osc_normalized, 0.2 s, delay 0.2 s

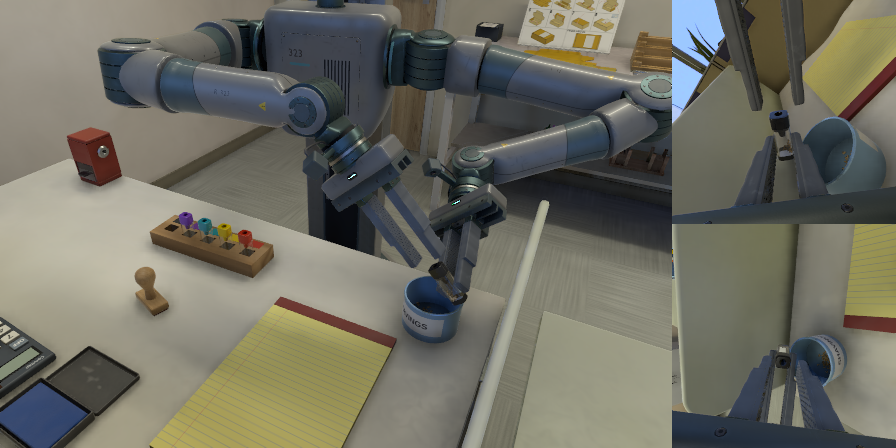R 586 320 144, 12 68 -72, -21 -70 -69, 34. L 587 368 97, 96 0 -27, -20 -70 -69, 21. Base. Camera 1122 355 531, -80 -25 -54, -30 95 1

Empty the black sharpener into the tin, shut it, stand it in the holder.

[0.006, 0.044, -0.046, 0.000, 0.000, 0.000, 0.47, 0.000, 0.000, 0.000, 0.000, 0.000, 0.000, 1.00, 0.000, 0.000, 0.000]
